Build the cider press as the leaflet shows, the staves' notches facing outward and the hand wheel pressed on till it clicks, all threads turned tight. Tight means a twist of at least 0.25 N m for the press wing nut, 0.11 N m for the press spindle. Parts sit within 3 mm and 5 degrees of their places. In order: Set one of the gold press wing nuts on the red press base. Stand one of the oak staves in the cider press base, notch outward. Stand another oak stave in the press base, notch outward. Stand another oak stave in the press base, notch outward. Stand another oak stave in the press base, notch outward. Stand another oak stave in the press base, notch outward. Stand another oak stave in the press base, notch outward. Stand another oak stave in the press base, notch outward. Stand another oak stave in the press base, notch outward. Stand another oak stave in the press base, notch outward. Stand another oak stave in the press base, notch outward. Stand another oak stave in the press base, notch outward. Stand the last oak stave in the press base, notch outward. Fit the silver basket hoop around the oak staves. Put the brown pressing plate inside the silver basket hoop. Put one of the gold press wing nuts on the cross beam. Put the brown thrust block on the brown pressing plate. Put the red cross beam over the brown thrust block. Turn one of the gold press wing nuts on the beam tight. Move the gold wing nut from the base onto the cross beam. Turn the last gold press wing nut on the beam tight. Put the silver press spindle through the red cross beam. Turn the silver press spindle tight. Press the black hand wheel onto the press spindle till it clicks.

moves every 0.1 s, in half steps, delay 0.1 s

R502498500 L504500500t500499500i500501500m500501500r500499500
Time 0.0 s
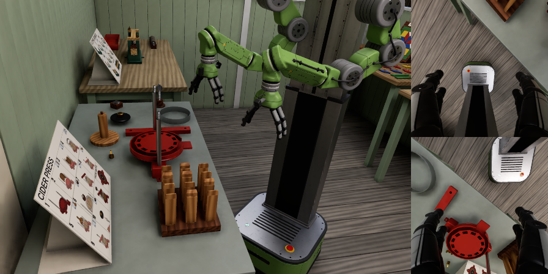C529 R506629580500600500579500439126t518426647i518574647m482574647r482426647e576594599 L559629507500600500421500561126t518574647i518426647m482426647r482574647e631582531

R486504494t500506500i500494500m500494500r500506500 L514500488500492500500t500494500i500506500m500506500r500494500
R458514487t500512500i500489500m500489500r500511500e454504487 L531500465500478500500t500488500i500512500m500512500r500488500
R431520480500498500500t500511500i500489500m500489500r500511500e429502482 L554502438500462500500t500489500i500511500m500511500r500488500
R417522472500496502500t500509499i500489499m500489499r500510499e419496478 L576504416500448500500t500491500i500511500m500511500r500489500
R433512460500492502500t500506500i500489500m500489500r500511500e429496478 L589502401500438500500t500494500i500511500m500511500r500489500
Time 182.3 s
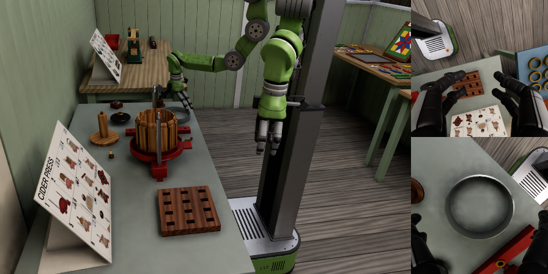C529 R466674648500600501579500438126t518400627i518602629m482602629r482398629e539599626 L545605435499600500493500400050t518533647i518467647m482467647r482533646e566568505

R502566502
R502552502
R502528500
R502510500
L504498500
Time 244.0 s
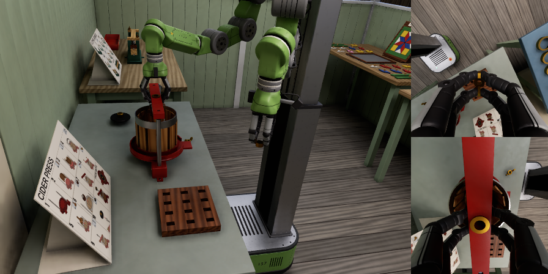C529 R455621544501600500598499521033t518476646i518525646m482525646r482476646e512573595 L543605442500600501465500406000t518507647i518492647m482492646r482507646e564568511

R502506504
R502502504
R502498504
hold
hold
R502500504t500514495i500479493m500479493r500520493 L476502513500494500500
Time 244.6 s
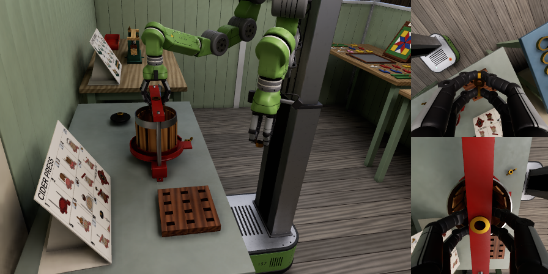C529 R455623544501600500598499521033t518476646i518525646m482525646r482476646e512574595 L543605442500600501465500406000t518507647i518492647m482492646r482507646e564568511

R502498504t500501500i500499500m500499500r500501500 L447508524500488500500
R502496504500500500500t500499500i500501500m500501500r500499500 L411516539500484500500
Rt500499500i500501500m500501500r500499500 L389520549500478500500
R500496502t500499500i500501500m500501500r500499500 L376520558500474500500e466516507
R502492502t500498500i500502500m500502500r500498500 L376516562500472502500e464506507
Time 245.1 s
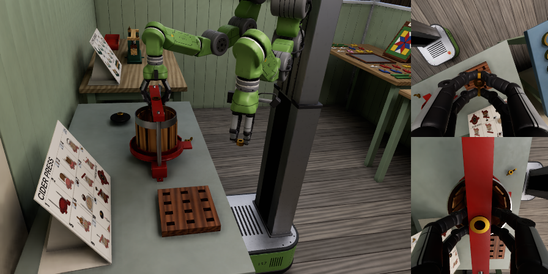C529 R455623544500600500598500521038t518474646i518528646m482527646r482473646e512574595 L527608448501600501475501403000t518507647i518492647m482492646r482507646e560572512

R502472504t500492500i500508500m500508500r500493500e498496496 L378512568500472502500e464498509
R502454506t500497500i500503500m500503500r500497500 L382510572500470502500e460498509
R501448518500504500500t500497500i500503500m500503500r500496500e494486496 L384504578498468502500e458496509
R501454540500506500500t500499500e496496502 L386502583498468502500e456494511
R500464580500512500500e498508512 L393500591500466502500e454494513
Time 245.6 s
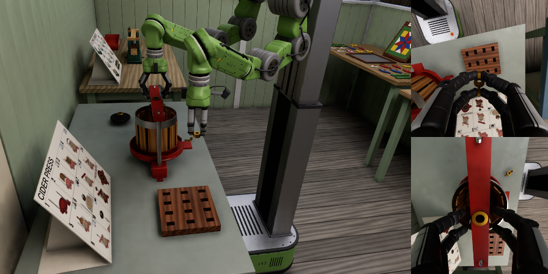C529 R455615545500600500598500520048t518469646i518533646m482533647r482469646e511572595 L496612465501600500501500400000t518507647i518492647m482492646r482507646e550572515

R499470616500518500500 L397494597500466504500
R500482640500524500500 L405490607500464504500
R503490650502524498500 L413488615500464504500
R505498650502524498500 L426486618500464502500
R504502648502526498500 L434486622502464502500
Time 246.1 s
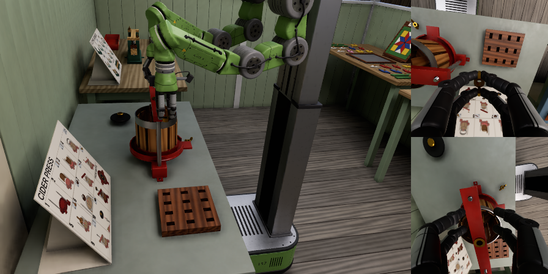C529 R455609573499600499600501505050t518467646i518533646m482533647r482467646e517574610 L470611490500600499531499405000t518507647i518492647m482492646r482507646e537572519

R506506646502526498500 L442488628502462502500
R508508648502526498500 L452488632502462502500
R512508648502526498500 L462488635500464502500
R514508648504526498500 L468486639500466502500
R518508648504526498500 L476488641502466502500
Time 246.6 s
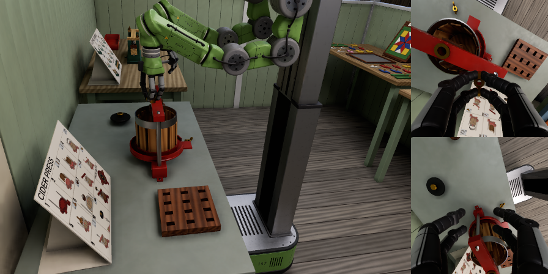C529 R456610610500600499598500482050t518467646i518533646m482533647r482467646e527575625 L455609522500600499560499420000t518507647i518492647m482492646r482507646e528573529

R522508647502526500500 L480490639502466502500
R528506645502526500500 L484492637502468502500
R534504643502526500500 L488494632502470500500
R538500641502526498500 L494498620502474500500
R544498639502528498500e513476526 L495502604502478502500
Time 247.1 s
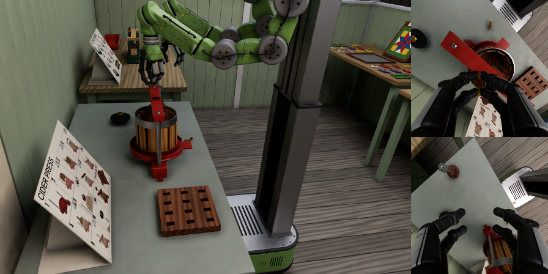C529 R462611647500600499592500461050t518467646i518533646m482533647r482467646e533576633 L450607558500600499580499440000t518507647i518492647m482492646r482507646e520572544

R554492636504528498500 L498508578502482502500
R562488632504528500500 L500512554502486502500
R570484626502526500500 L501516528
R574480622502526500500e503492534 L502518510
R573476610502524498500e501490534 L502512498
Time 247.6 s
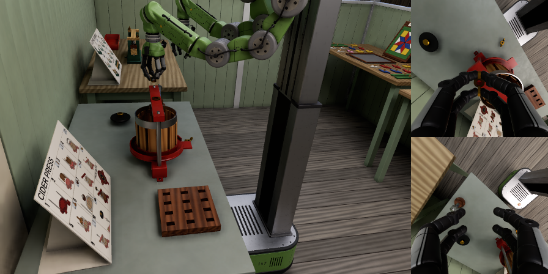C529 R477609684500600499579499438050t518467646i518533646m482533647r482467646e536571642 L449611577500600499588500453000t518507647i518492647m482492646r482507646e517575553

R569476594502520498500e501492532 L504506496
R556480568502516498500
R539488545502510500500
R521490521 Le508458498
R510496506502502500500 Le508458498
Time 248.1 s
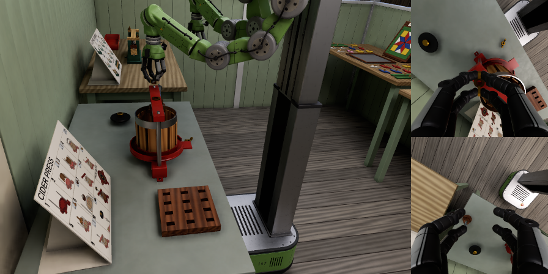C529 R489605702500600499569500428050t518467646i518533646m482533647r482467646e536569647 L449612577500600500588500453000t518507647i518492647m482492646r482507646e517577552

Le508458498
Le508458498
Le508458498
Le508458498
Le508458498
Le508458498
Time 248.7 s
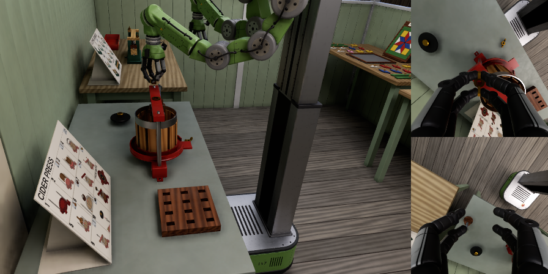C529 R490605703500600500569500427050t518467646i518533646m482533647r482467646e537569648 L449612577500600500588500453000t518507647i518492647m482492646r482507646e517576552

Le508458498
Le508458498
R502498496 L502498496
R504498494 L502496494
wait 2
R502496498
hold
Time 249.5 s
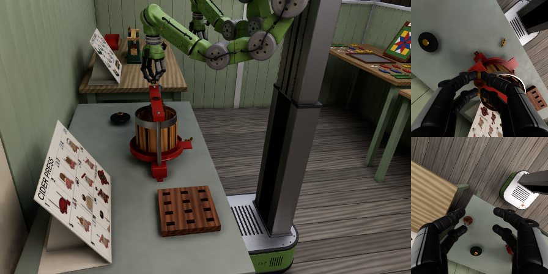C529 R490605703500600500569500427050t518467646i518533646m482533647r482467646e537569647 L449612577500600500588500453000t518507647i518492647m482492646r482507646e517576552

L504500498
L504502500
L506504500
L504502500
L504504498e500498500
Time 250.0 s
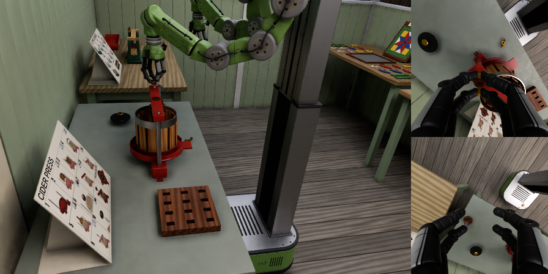C529 R490604703500600500569500427050t518467646i518533646m482533647r482467646e537569647 L449613577500600500588500453000t518507647i518492647m482492646r482507646e517577552

Re498502500 L502504498e502494500
L504504498
L504504498
hold
L502502498
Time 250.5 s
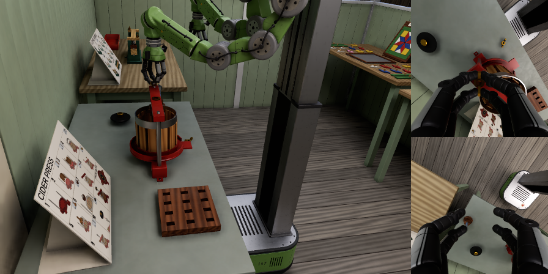C529 R490604703500600500569500427050t518467646i518533646m482533647r482467646e537569647 L449614577500600500588500453000t518507647i518492647m482492646r482507646e518577552

L502502498
hold
hold
L502500500500522500500
L502500498500550500500
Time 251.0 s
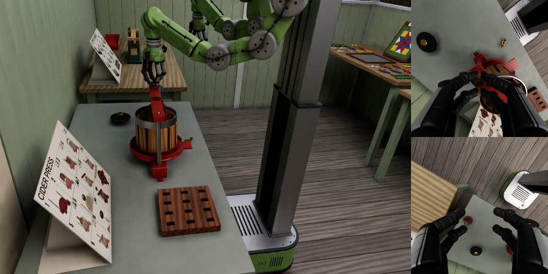C529 R490604703500600500569500427050t518467646i518533646m482533647r482467646e537569647 L449615577500600500588500452000t518507647i518492647m482492646r482507646e518577552

L502500498500584500500
L502500498500606500500
L502500498500618500500
L502500498500620500500
L502500498500620500500
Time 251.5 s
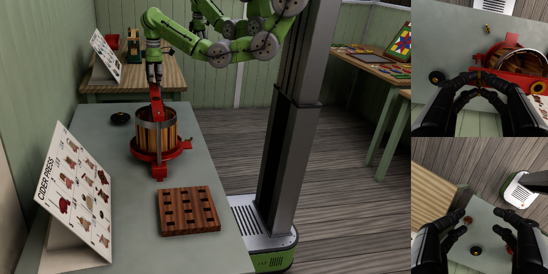C529 R490604703500600500569500427050t518467646i518533646m482533647r482467646e537569647 L449615577500600500523500403000t518507647i518492647m482492646r482508646e518575552

L502500498500620500500
L502500498502620500500
L502500498502620500500
L502500500500620502500
L502500500500620502500
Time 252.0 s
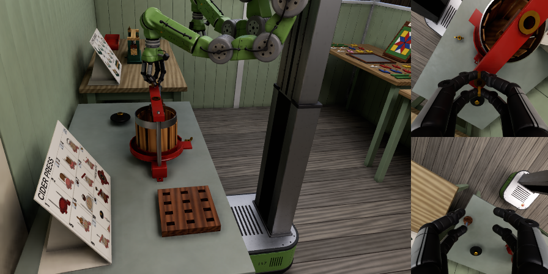C529 R490604703500600500569500427050t518467646i518533646m482533647r482467646e537569647 L449615577501600501427501432000t518506646i518492647m482492646r482507646e519570551

L502500500500620500500
L502500500500618500500
L502500500500612500500
L502500500502602500500
L502500500502584500500
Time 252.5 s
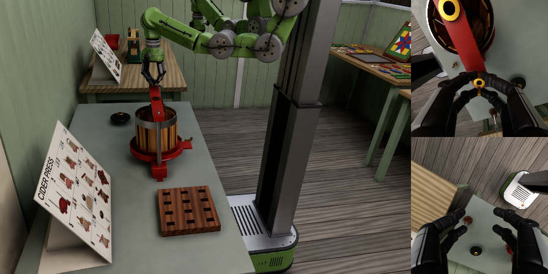C529 R490604703500600500569500427050t518467646i518533646m482533647r482467646e537569647 L449615577501600500406501535000t518506646i518492647m482492646r482507646e520565551

L502500500500564500500
L502496500500538500500
L502492500
L502490498
hold
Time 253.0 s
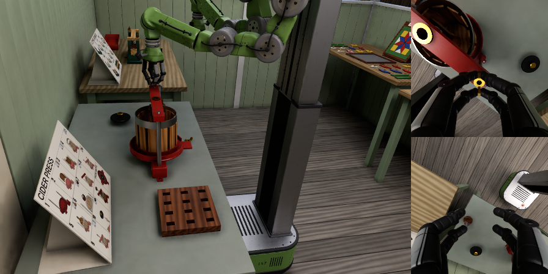C529 R490604703500600500569500427050t518467646i518533646m482533647r482467646e537569647 L449615577501600499421501562000t518506646i518492647m482492646r482507646e520563551

hold
L502490500500500502500t500487494i500520490m500517491r500484492
Lt500496498i500507497m500506497r500494497
L502488500t500501500i500499500m500499500r500501500
L502486500t500501500m500499500r500501500
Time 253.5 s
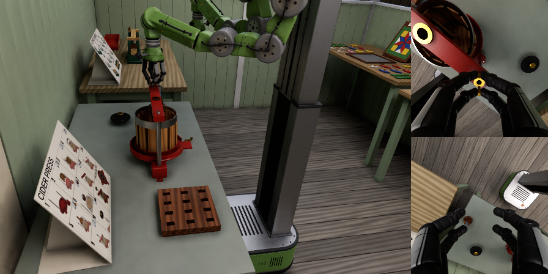C529 R490604703500600500569500427050t518467646i518533646m482533647r482467646e537569647 L449614577501600499421501562001t518507647i518490647m482491646r482508646e520564551

L502478498502496500500t500502500i500499500m500499500r500502500
L504474498502490500500t500503500i500499499m500499499r500502500
L504480496504476498500t500506500i500496499m500496500r500505500
L504490494508456494500i500496499m500497500
L504496492516434494500i500498500
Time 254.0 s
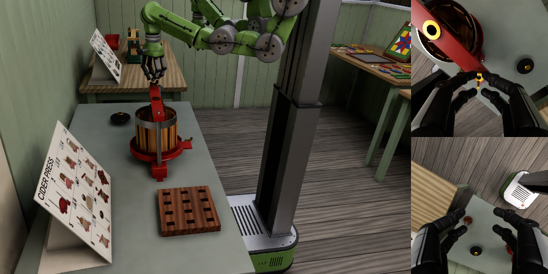C529 R490604703500600500569500427050t518467646i518533646m482533647r482467646e537569647 L449610577501600502415500552010t518512647i518487647m482488646r482512646e520562551

L504494490520418495500m500499500
L506494490520412497500
L508494490520410499500
L508494492522408501500
L508496494522408505500
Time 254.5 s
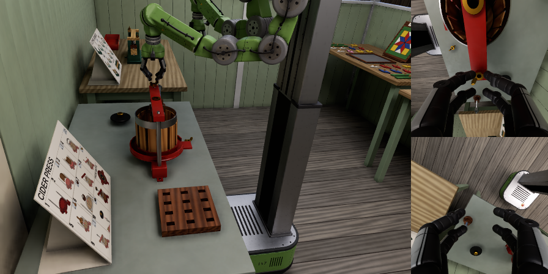C529 R490604703500600500569500427050t518467646i518533646m482533647r482467646e537569647 L449608575496598519402499481013t518514647i518486647m482486646r482514646e522570546

L508496494518408509500
L508496494516410512500
L508494496514416514500
L506494496512424514500
L506496496508440512500
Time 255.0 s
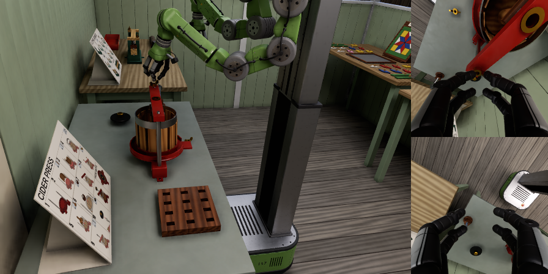C529 R490604703500600500569500427050t518467646i518533646m482533647r482467646e537569647 L450607574469593520444500417013t518514647i518486647m482486646r482514646e534583543

L504496498504458508500
L504498498502478504500
hold
hold
hold
L502506498t500497500i500503500m500502501r500498501
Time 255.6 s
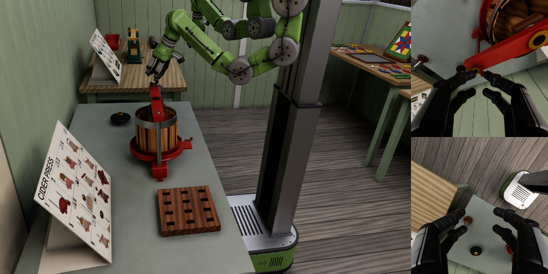C529 R490604703500600500569500427050t518467646i518533646m482533647r482467646e537569647 L450607574460591514467500406013t518514647i518486647m482486646r482514646e539587544

L502516498t500494500i500505500m500504501r500496501
L504522498i500506500m500504500r500495500
L502524496t500494500i500506500m500506500r500494500
L490518488t500495500i500506500m500506500r500494500
L477510479m500506500r500495500
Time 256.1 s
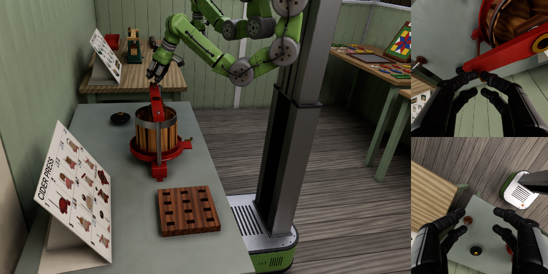C529 R490604703500600500569500427050t518467646i518533646m482533647r482467646e537569647 L450611574461591514467500406001t518508647i518491647m482490647r482509647e540589543

L463502483t500496499i500506498m500505498r500495498
L458498495t500495498i500507497m500506497r500494497
L465498519m500505497
L475496541t500495498m500505498r500494498
L496498556i500507498
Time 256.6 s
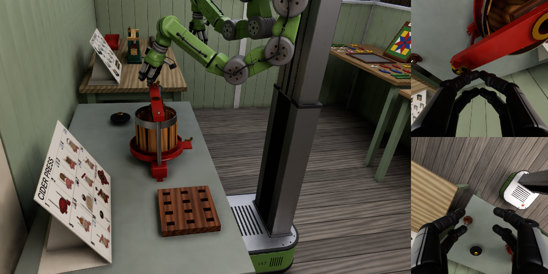C529 R490604703500600500569500427050t518467646i518533646m482533647r482467646e537569647 L441612572461591514466500406000t518506647i518494647m482494647r482506647e533587544

L512500562i500506498
L534504553t500495498i500504498
L547502535t500496498i500504498m500504498r500495498
L552498504r500496498
R506496496500500500500 L549498481t500494497i500507497m500508496r500492496
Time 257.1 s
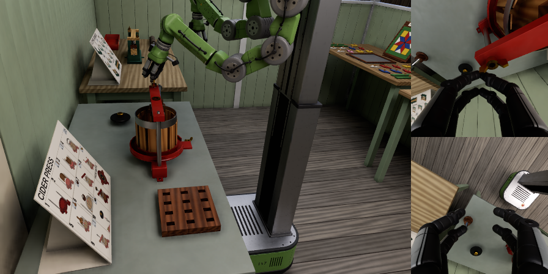C529 R490605703500600500569500427050t518467646i518533646m482533647r482467646e537569647 L444612585460591514467500406000t518506647i518496647m482493647r482506647e534587548

L533500455t501490495i500513494m500514494r500486493
L512502442t501490495i500514493m500514493r500486493
L488502438
L470502443t500490495r500486493
L457500461
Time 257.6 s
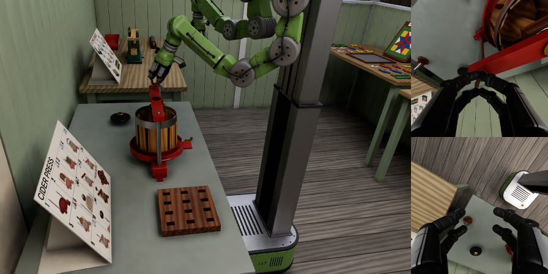C529 R491604703500600500569500427050t518467646i518533646m482533647r482467646e537569647 L450612576460591515466500406000t518505646i518494647m482494646r482505647e540590544

L454498485t500493497i500511495m500509496r500490496
L460496515t500497498i500506497m500504498r500495498
L471496537r500496498
L492498554i500505498
L510500562t500496498
